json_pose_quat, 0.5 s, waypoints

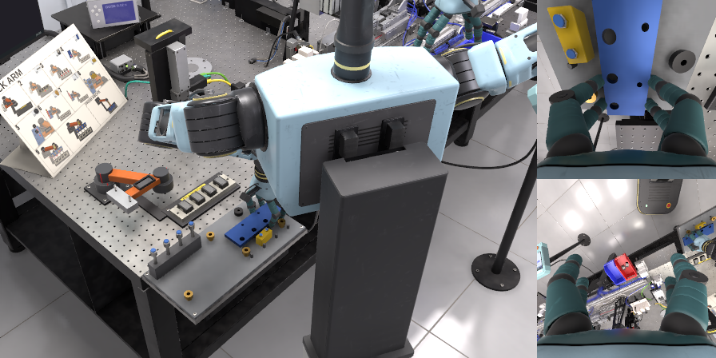R 290 -348 496, 0 0 -100, 0 100 0, 112, tips 19 -66 131, 19 66 131, -19 66 131, -19 -66 131. L 358 58 18, 0 0 -100, 87 50 0, 51, tips 19 33 130, 19 -34 131, -19 -34 131, -19 33 131. Base. Camera -758 396 1180, 71 -22 -67, -30 -95 0
{"right": {"position": [0.290, -0.348, 0.496], "rotation": [0.001, 0.000, -1.000, -0.001], "gripper": 0.112, "thumb": [0.019, -0.066, 0.131], "index": [0.019, 0.066, 0.131], "middle": [-0.019, 0.066, 0.131], "ring": [-0.019, -0.066, 0.131]}, "left": {"position": [0.358, 0.058, 0.018], "rotation": [0.001, -0.501, -0.865, 0.001], "gripper": 0.051, "thumb": [0.019, 0.033, 0.130], "index": [0.019, -0.034, 0.131], "middle": [-0.019, -0.034, 0.131], "ring": [-0.019, 0.033, 0.131]}, "base": [0.000, 0.000, 0.000]}

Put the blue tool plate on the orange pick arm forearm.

{"right": {"rotation": [0.002, 0.000, -1.000, -0.001]}, "left": {"position": [0.362, 0.071, 0.076], "rotation": [0.001, -0.551, -0.835, 0.001], "gripper": 0.036, "thumb": [0.019, 0.005, 0.122], "index": [0.019, 0.008, 0.114], "middle": [-0.019, 0.008, 0.114], "ring": [-0.019, -0.008, 0.114]}}
